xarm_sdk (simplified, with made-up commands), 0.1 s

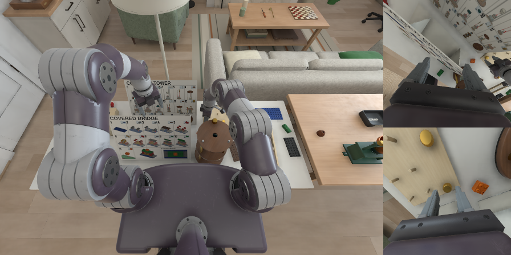R 531 -99 771, -1 0 -100, -97 25 1, 40. L 417 184 1036, -1 0 -100, 53 -85 0, 80. Base. Head 0 62. Camera 8 0 1626, 47 0 -88, 0 -100 0
right.set_servo_cartesian([530.7, -99.0, 771.5, 179.7, -0.3, -104.8])
right.set_gripper_position(364)
left.set_servo_cartesian([417.4, 183.7, 1035.6, -180.0, 0.5, 31.7])
left.set_gripper_position(722)
base.move(0.0, 0.0, 0.0)
head.move(-0.1, 62.1)

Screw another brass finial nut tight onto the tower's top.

right.set_servo_cartesian([530.5, -98.8, 758.5, 179.8, -0.3, -104.8])
left.set_servo_cartesian([417.3, 183.7, 1035.6, -179.9, 0.5, 31.7])
base.move(0.0, -0.2, 0.0)
